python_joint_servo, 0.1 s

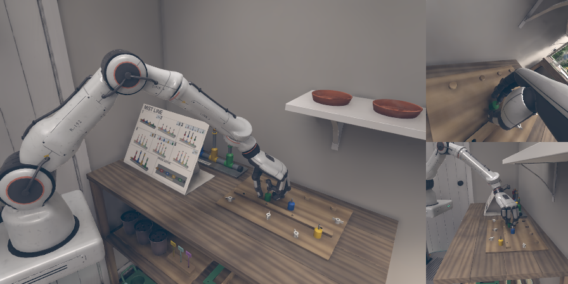R joints 8 40 88 -53 31 60, 778 -152 38, 0 0 -100, 77 -64 0, 35, tips 21 38 177, 34 94 178, 9 94 178, -14 57 94, -31 55 85. Torso joints 488. Base. Camera 110 -727 639, 52 74 -41, 82 -57 2
arm.servo_j([0.139, 0.705, 1.528, -0.920, 0.534, 1.050])
arm.gripper.move(0.035)
arm.move_thumb(0.021, 0.038, 0.177)
arm.move_index(0.034, 0.094, 0.178)
arm.move_middle(0.009, 0.094, 0.178)
arm.move_ring(-0.014, 0.057, 0.094)
arm.move_little(-0.031, 0.055, 0.085)
torso.move(0.488)
base.move(0.000, 0.000, 0.000)

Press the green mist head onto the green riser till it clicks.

arm.gripper.move(0.024)
arm.move_thumb(0.021, 0.043, 0.177)
arm.move_index(0.034, 0.088, 0.178)
arm.move_middle(0.009, 0.088, 0.178)
arm.move_ring(-0.014, 0.057, 0.093)
arm.move_little(-0.030, 0.055, 0.085)
